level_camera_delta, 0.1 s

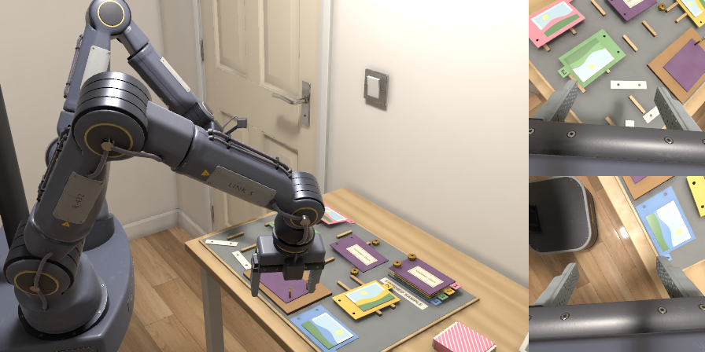R 24 630 835, -11 95 28, 98 7 16, 94. L -44 652 1285, 60 77 -22, -21 -11 -97, 94. Base. Camera 805, -1 44 90, 100 2 0

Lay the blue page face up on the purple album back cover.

R541544537484476491500 L512551462512493514500
